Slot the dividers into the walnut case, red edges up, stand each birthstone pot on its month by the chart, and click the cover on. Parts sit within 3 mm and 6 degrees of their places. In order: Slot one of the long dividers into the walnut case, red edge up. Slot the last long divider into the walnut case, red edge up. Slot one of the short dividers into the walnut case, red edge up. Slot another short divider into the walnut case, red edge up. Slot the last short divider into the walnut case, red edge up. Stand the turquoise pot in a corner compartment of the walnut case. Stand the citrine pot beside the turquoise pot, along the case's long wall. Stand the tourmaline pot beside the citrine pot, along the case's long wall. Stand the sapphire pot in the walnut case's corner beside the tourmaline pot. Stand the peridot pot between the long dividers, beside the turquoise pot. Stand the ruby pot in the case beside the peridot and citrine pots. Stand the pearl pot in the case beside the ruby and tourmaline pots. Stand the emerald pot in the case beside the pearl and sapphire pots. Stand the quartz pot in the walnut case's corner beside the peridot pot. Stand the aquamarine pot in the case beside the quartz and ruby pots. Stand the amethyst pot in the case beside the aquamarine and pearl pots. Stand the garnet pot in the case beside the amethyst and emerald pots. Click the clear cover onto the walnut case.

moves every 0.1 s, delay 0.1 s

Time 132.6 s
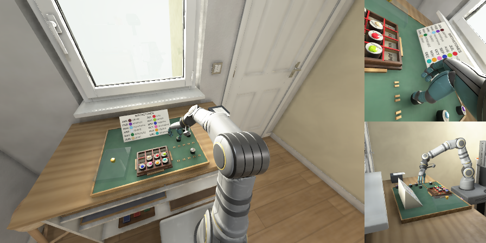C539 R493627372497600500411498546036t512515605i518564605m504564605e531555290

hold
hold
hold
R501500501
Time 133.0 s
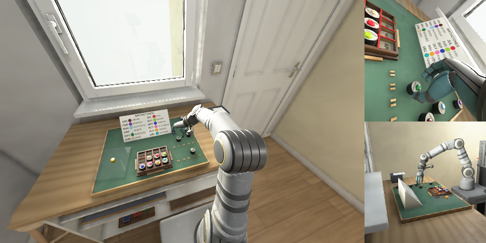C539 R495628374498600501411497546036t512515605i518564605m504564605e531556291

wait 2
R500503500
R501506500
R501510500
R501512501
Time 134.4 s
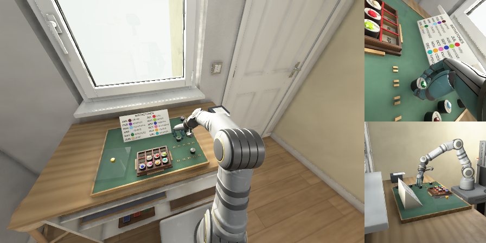C539 R495633374498600501411497546023t513521605i518559606m504556605e532556293

Rt500504499i500497499m500500499
Rt501511498i500493498m500499499
Rt501514497i500492498m500498499
R499499499
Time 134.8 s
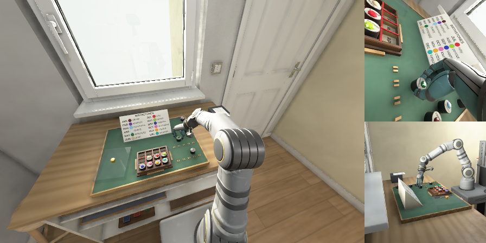C539 R495633374498600501411497546022t513522604i518558605m503555605e532556293

R496493496i499492498m500497499
R489484490i499491498
R477469480
R465458470t502512497m500497499
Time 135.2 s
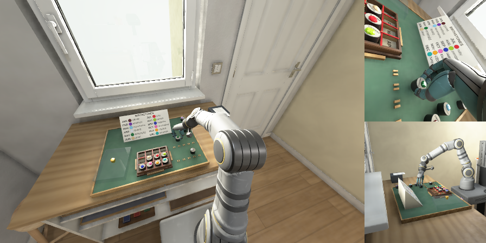C539 R492629371498600501411497546021t512522604i518558605m503555605e531555290

R453458459t502513497
R445465451i500490498m500496499
R440479446t502515496i500489497
R438489445
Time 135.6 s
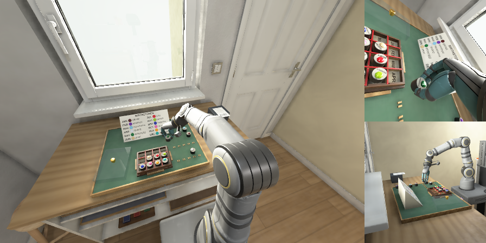C539 R479619360498600501412497546021t513523604i518558606m503555605e528552280

R439497446
R441502448
R449511454
R459520463
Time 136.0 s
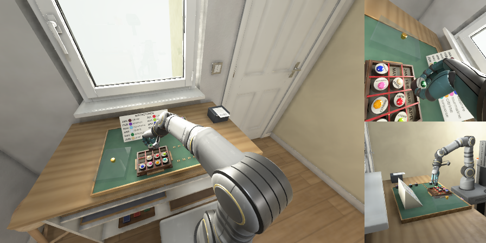C539 R458618341498600502412498547021t513523604i518557605m503555605e527551269

R473525475
R484523486
R493516494
hold
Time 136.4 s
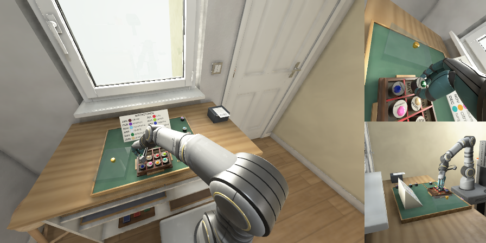C539 R451625335498600501412498547021t513523604i518557605m503554605e526551270

hold
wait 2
R501501501
R501503502
R501507502
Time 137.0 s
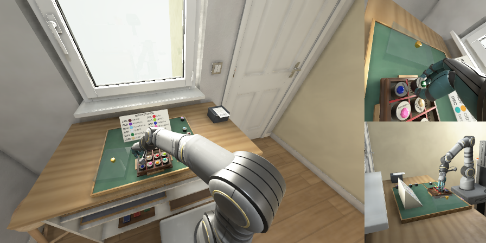C539 R451626335498600501411497546021t513523604i518557605m503554605e526551270

R501509502
R501510501
R501508501
R501506500
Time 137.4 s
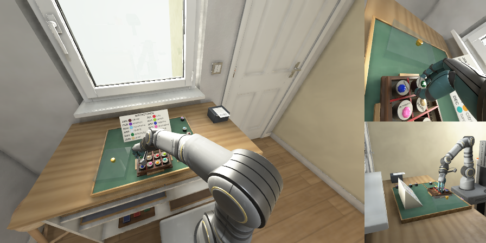C539 R451628335498600501411497546021t513523604i518557605m503554605e525551271

R501504500t501511497i499491498
Rt500504499i500497499m500499499
R500501501t500499500i500501500m500501500
R500500501t500499500i500501500m500502500
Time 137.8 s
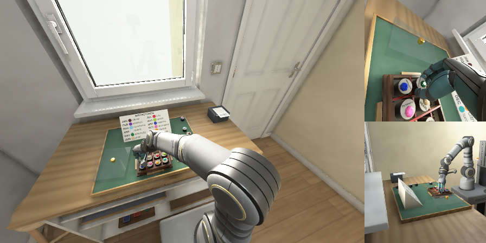C539 R452630335498600501411497546022t512522604i519558605m503555605e525552272

Rt500498500i500502500m500502500
Rt500498500i500502500m500503500
Rt500495500i500504500m500504500
Ri500503500
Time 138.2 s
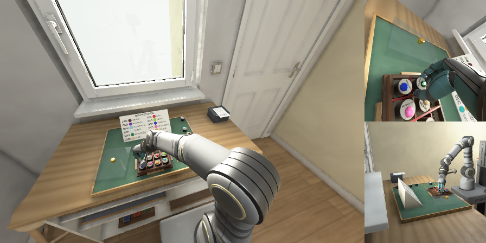C539 R451630335498600501411497546026t512521604i519560606m503557605e525552272

Rt501495500i500501500
hold
hold
Rt500498500
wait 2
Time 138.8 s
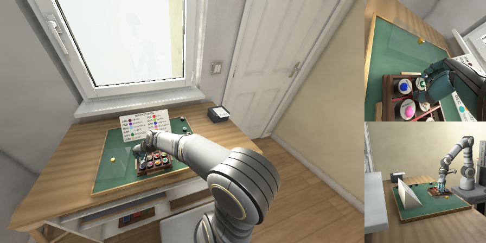C539 R451630335498600501411498546033t513516604i519562606m503560605e525552272

R501497501
R501494501t500500501
R502488501t500501500m500501500
R506484502t500499500i500502500m500504500
R517484505t500499500i499502500
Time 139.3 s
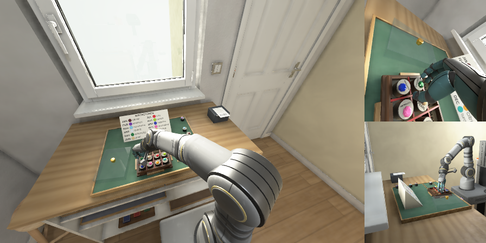C539 R452627335498600501411497546034t513515604i519563606m503562605e526551271

R532487509
R552492514
R568496518
R580498521
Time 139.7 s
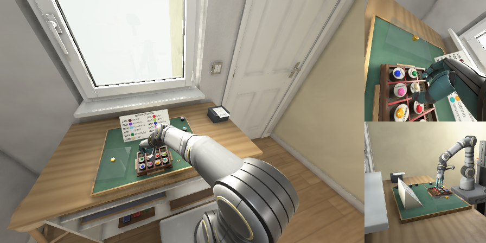C539 R465624339498600501411497546037t513514605i518564606m503564605e528551265

R586499523
R589500523
R590502523
R585507522
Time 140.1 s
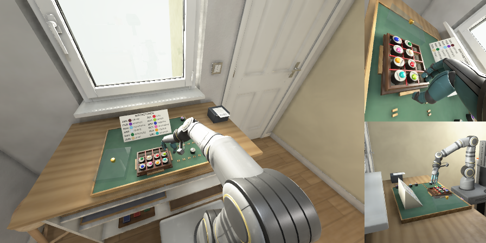C539 R488624345497600501411497546037t513514605i518564606m503564605e529551263

R577510520
R560512515
R542510511
R524507506
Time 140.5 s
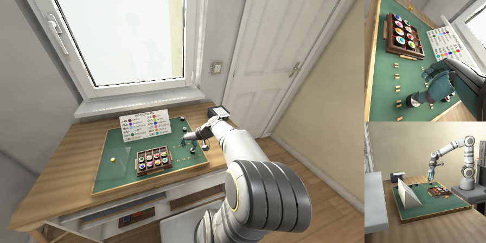C539 R510627351497600501411497546037t513514605i518564606m503564605e531551268

hold
hold
hold
R501500501
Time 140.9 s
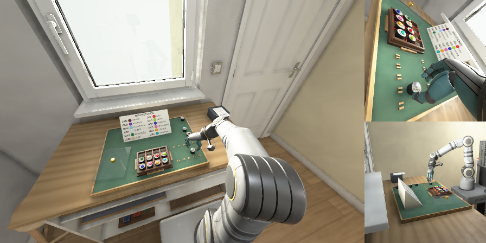C539 R515628352498600501411497546037t513514605i518564606m503564605e531551271

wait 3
R500500501
hold
hold
R500503502
R500506502
R501510502
R501512501
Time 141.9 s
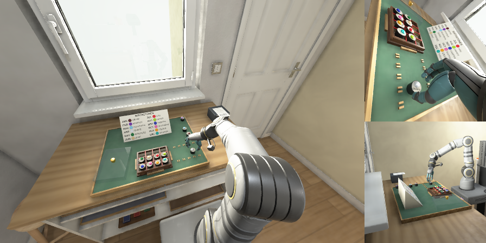C539 R515629352498600501411497546037t513514605i518564606m503564605e531551271

R501512501
R500510500t500504500i500496500m501497500
Rt500506500i500494500m501495500
Ri500494500
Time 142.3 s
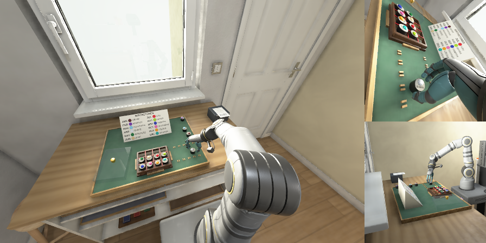C539 R515633352498600501411497546034t513516605i518562606m503563605e532551273

R500501501t500505500i500494500m500495500
Rt500504500i500494500m500495500
Rt500499500i500499500m500495500
Rm500495500
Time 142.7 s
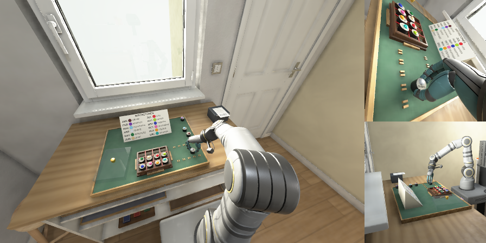C539 R515633352498600501411497546024t513520605i518557606m504557605e532551274

Rm500495500
Rt500501500m500495500
Rt500507499i500495499m500500499
Rt501512498i500492498m500499499
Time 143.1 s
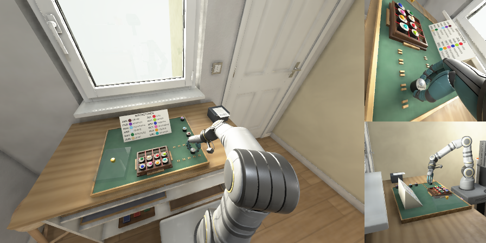C539 R515633352498600501411497546024t513518605i518557606m504553606e532551274

Rt501511498
R499499500t501511498m500497499
R494495500t501511497i499492498
R485490500
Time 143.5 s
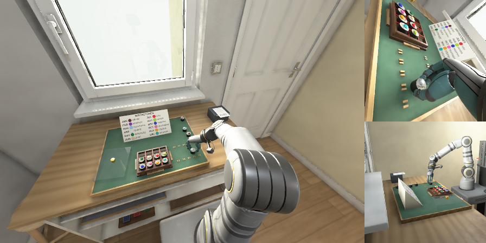C539 R515633352498600501411497546022t513520605i518556606m504553605e532551274

R469480500
R453473501
R436472500
R426477500
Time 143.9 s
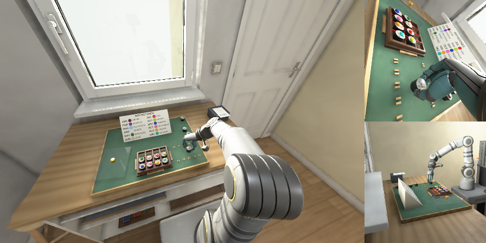C539 R505627352498600501411498546021t513521604i517556606m504553605e530551270

R424485500
R430492500
R445500500t501513497i500490497m500496498
R461505500t501514496
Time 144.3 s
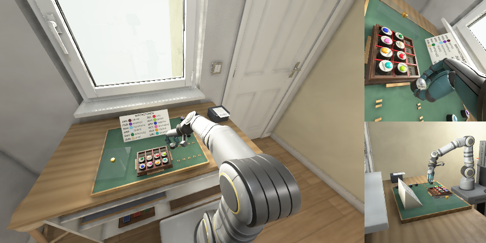C539 R485623352498600501411498546021t513521604i517556606m504553605e529551271

R478508500t501515496i500489497
R489510500t501510498i500492498m500498499
R496508500
Ri499492498
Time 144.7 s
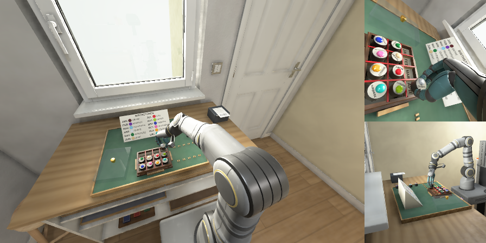C539 R475625352498600501411498546021t512521604i518556606m503553605e528552274

hold
hold
hold
R501501501
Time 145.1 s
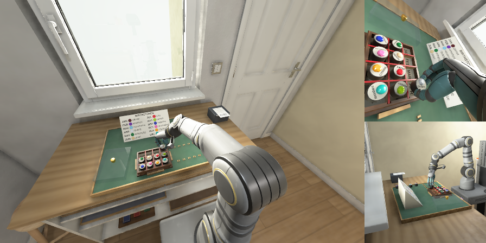C539 R475626352498600501411497546021t512521604i518556606m503553605e528552274

R501503501
R501506501
R501509500
R501509500
R500509500
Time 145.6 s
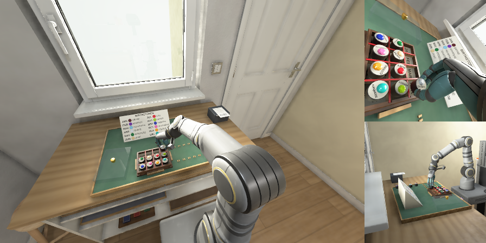C539 R475628352498600501411497546021t512521604i518556606m503553605e528552275

hold
R500504501t501508498i500494498
Rt500503500i500498500m500499500
Rt500499500i500501500m500501500
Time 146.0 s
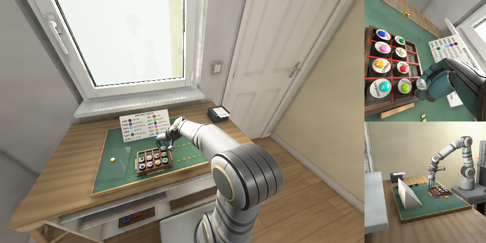C539 R475630352498600501411497546022t512520604i518556605m503553605e527552276

Rt500499500i500501500m500502500
Rt500498500i500502500m500502500
Rt500497500i500502500m500503500
Rt500495500i500504500m500504500
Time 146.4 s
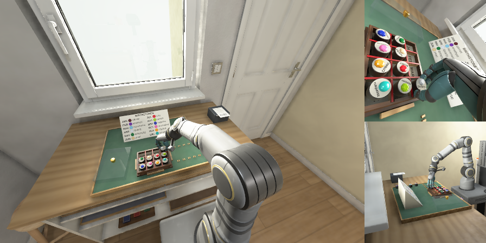C539 R475630352498600501411497546025t512519605i518558606m503555605e527552276

Rt500495500
Rt500495500
R501500500t501495500
hold
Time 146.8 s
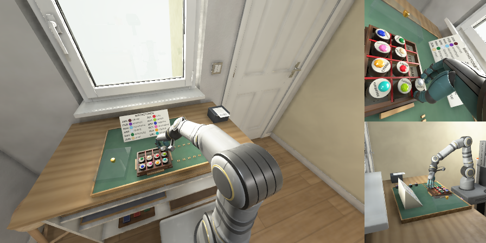C539 R475630352498600501411497546033t512515604i518562606m503559605e527552276

hold
hold
R500496500
R501491501
R501488502t500501500m500502500
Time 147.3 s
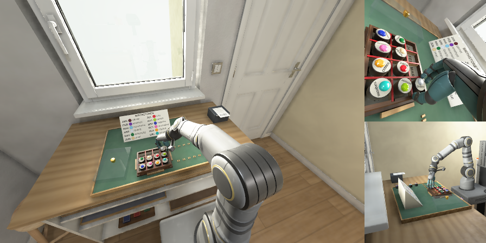C539 R475630352498600501411497546035t513513604i518562606m503559605e527552276

R504488505i500503500m500505500
R510492515
R519495527t500501500
R531498545
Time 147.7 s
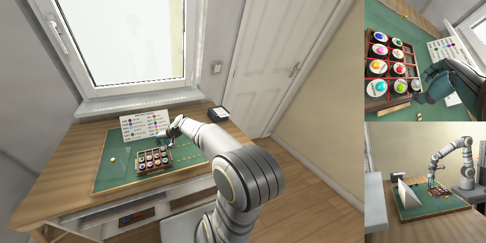C539 R476627353498600501411497546037t513513604i518564606m503563605e528552275

R541499559e506511545
R549500570
R552501574
R551501572
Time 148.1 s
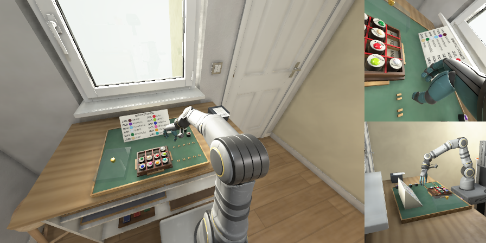C539 R488626372498600501411498546038t513514604i518565606m503564605e530556292

R546503565
R536505550
R525508536
R515506520
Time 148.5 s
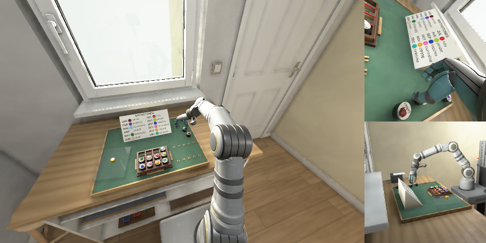C539 R501627391498600501411498546038t513514604i518565606m503564605e533564306

R507504510
hold
R501500501
hold
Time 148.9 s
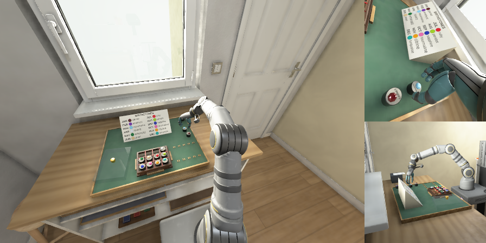C539 R504628395498600501411497546038t513514604i518565606m503564605e533566308

hold
R500503500
R500506501
R501510501
R501512501
R501511500
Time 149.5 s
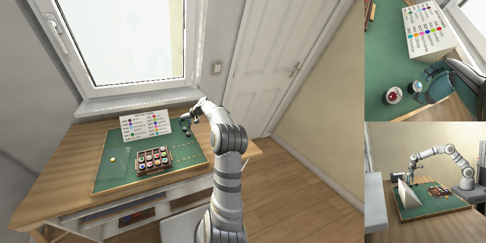C539 R504630395498600501411497546038t513514604i518565606m503564605e534566309

R500509500t500503500i500496499m500498500
Rt500505500i500493499m500496500
R500503500t500505500m500496500
Rt500504500i500496500m500496500
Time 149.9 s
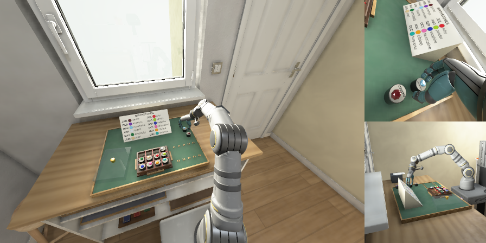C539 R504633395498600501411497546031t513517604i518560605m503561605e534567310

Rt500504500i500496500m500496500
Rt500504500m500496500
Rt500499500i500501500m500496500
Rm500496500
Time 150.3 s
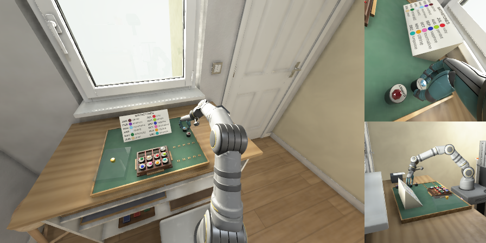C539 R504633395498600501411497546024t513520605i518557605m503556605e534567310

Rm500496500
Rt500501500m501500500
Rt500506499i499497499m500500499
Rt500508498i499496499m500499499
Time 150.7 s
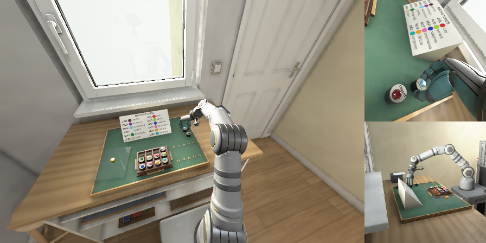C539 R504633395498600501411497546025t513518605i518558605m503554605e534567310

R500498500t500507499
R496492495t500507498i500495499m500497499
R491484489t501508498i500494499m500496499
R480469476t501509498
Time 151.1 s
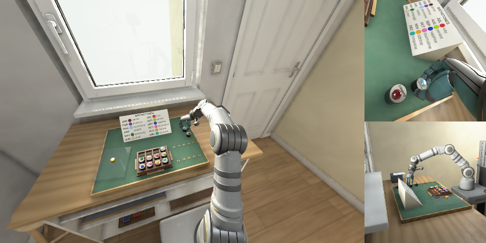C539 R504632394498600501411497546022t513521604i518557605m503555605e533566308

R470458464
R459457452
R452466443t500510498i500493499
R447479437t501512497i500492498m500496498
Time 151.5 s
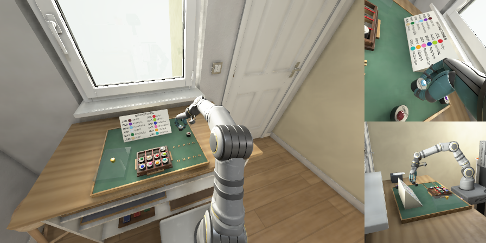C539 R496622386498600502412497547022t513521604i518557605m503554605e531560299

R446490435t501513497m500495498
R447497436i499492498
R449502438t501514497i499491498m501495499
R456512447
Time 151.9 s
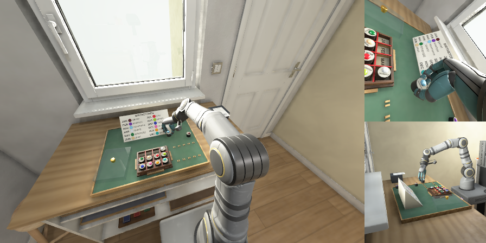C539 R480617366498600502412497547021t513521604i518556605m503553604e528553283

R465521457
R476525472
R486523483
R494516493
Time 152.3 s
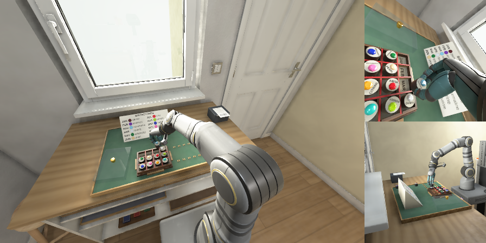C539 R467623350498600502411497546021t513522604i518556605m504554605e527552275

hold
hold
hold
hold
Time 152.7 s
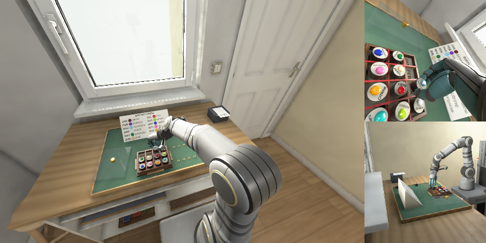C539 R466626349498600501411497546021t513521604i518556605m504554605e527552275

R501501500
R501503500
R501506500
R500508500
R500509500
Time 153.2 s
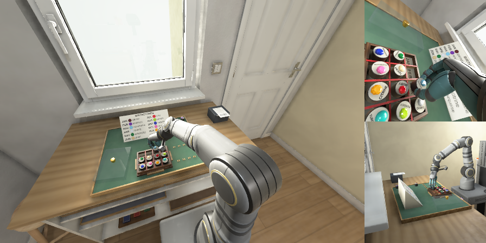C539 R466627349498600501411497546021t513521604i518556605m504554605e527552275

R500508500
R501506500
R501504501t501511497i500493498m500496498
Rt500504499i500498499m500499499
